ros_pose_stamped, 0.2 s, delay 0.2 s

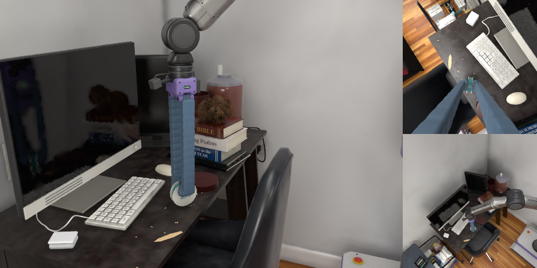R 742 551 803, 1 1 -100, 77 -64 0, 19. Camera 322 1404 1270, 37 -87 -32, -92 -39 -1
pose: {position: {x: 0.7421, y: 0.5511, z: 0.8025}, orientation: {x: -0.905, y: -0.425, z: -0.005, w: 0.002}}
gripper: {position: 0.0194}

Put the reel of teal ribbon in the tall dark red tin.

pose: {position: {x: 0.7539, y: 0.5142, z: 0.8833}, orientation: {x: -0.899, y: -0.437, z: -0.003, w: 0.002}}
gripper: {position: 0.0128}
